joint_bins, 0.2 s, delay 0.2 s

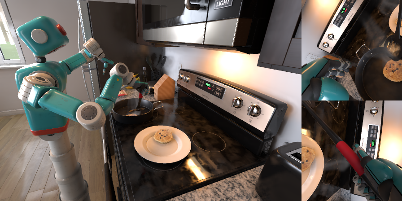R joints 62 35 -37 106 31 -95 -4, 429 -167 232, 29 -47 -83, 86 50 2, 0, tips 43 64 51, 14 27 45, 2 25 42, -6 24 39, -16 24 36. L joints 111 45 -74 125 82 -100 77, 308 90 299, 0 0 -100, -100 0 0, 63, tips 10 8 81, 14 -69 82, 3 -70 83, -8 -70 80, -19 -69 68. Torso joints 484. Camera 251 -741 486, 30 87 -40, 94 -33 0

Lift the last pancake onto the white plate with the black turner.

132 114 110 122 112 122 130 0 128 128 128 127 127 127 128 128 128 128 128 128 128 128 128 128 128 128 128 128 128 128 255 128 128 128 128 128 128 128 128 128 128 128 128 128 128 128 128
